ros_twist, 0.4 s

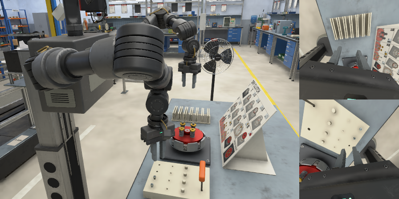R 412 -219 110, 0 0 -100, -78 -62 0, 22. L 520 277 222, 0 0 -100, 90 -43 0, 46. Base. Camera 493 -869 575, -15 92 -36, 99 15 -2

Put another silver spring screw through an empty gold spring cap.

right_twist: {linear: {x: -0.014, y: -0.041, z: -0.026}, angular: {x: -0.01, y: 0.00, z: 0.35}}
right_gripper: {position: 0.022}
left_twist: {linear: {x: 0.000, y: 0.000, z: 0.000}, angular: {x: 0.00, y: 0.00, z: 0.00}}
left_gripper: {position: 0.046}
cmd_vel: {linear: {x: 0.000, y: 0.000}, angular: {z: 0.000}}
